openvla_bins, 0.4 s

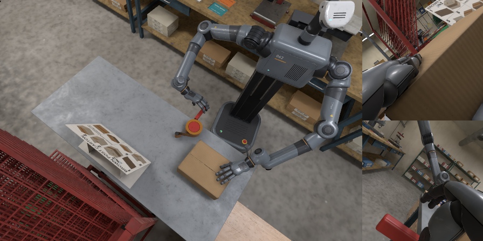R 125 -94 1385, 33 63 71, 74 29 -61, 91, tips 17 -7 123, 28 100 125, 6 100 125, -17 100 121. L 269 308 1253, -44 55 71, 76 -19 62, 28, tips 55 -104 74, 33 -143 97, 6 -153 101, -22 -144 97. Base. Camera 1299, 7 -42 -91

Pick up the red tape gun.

130 133 134 128 128 128 242 128 128 128 128 128 128 128 128 128 128 128 128 128 128 128 128 128 128 33 129 128 128 128 128 128 128 128 128 128 128 128 128 128 128
